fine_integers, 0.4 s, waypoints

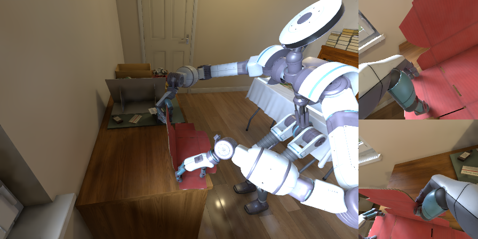R 781 -68 166, -18 74 -65, 91 -13 -40, 0, tips 21 46 153, 30 63 155, 6 68 154. L 718 227 24, 2 -9 -100, -99 10 -3, 87, tips 22 -4 153, 29 -111 154, 5 -113 155. Base. Camera 926 737 726, -21 -80 -56, -97 23 4
78085,-6798,16590,-18738,-13547,-4042,0,2070,4645,15316,2974,6262,15469,635,6779,15432,71759,22711,2353,20694,-22947,1225,8694,2236,-436,15342,2941,-11071,15447,546,-11268,15464,0,0,0

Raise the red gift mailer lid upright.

81307,-7168,15531,-18488,-12483,-2647,0,1979,4642,15317,2975,6165,15470,635,6856,15426,71567,22872,588,20678,-22658,1055,7232,2420,-1359,15416,2940,-11092,15446,449,-10164,15467,-5,3,2
